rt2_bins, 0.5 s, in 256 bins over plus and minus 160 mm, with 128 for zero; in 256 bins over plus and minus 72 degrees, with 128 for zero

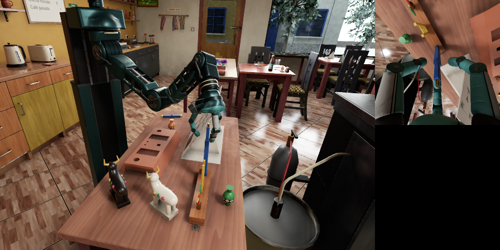R 638 77 214, 0 0 -100, -90 43 0, 53, tips 0 -34 152, 30 17 153, -30 18 152. Base. Camera 1047 -426 558, -64 63 -44, 69 72 3

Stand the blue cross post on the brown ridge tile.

0 128 128 103 128 128 128 180 128 127 128 129 128 128 128 128 128 128 128 128
